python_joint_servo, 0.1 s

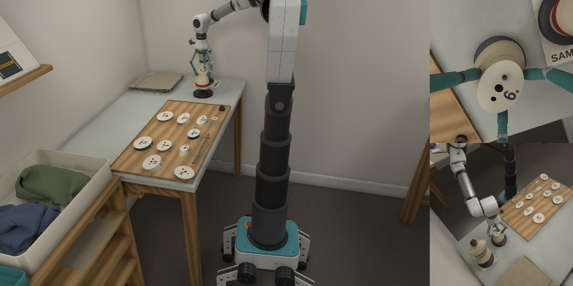R joints 73 80 -105 56 -74 62 -58, 414 -698 934, 0 0 -100, -86 -51 0, 60, tips 0 -36 198, 31 20 199, -31 20 199. Torso joints 532. Base. Camera 60 1122 1652, 14 -83 -55, -99 -14 -3
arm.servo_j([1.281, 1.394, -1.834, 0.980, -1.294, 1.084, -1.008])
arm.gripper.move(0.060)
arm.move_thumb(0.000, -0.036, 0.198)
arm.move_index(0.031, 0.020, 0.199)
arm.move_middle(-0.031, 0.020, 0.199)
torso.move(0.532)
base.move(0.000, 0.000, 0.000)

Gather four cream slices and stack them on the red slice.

arm.servo_j([1.277, 1.391, -1.833, 0.975, -1.289, 1.083, -0.919])
arm.gripper.move(0.045)
arm.move_thumb(0.000, -0.009, 0.191)
arm.move_index(0.002, -0.004, 0.188)
arm.move_middle(0.000, -0.002, 0.188)
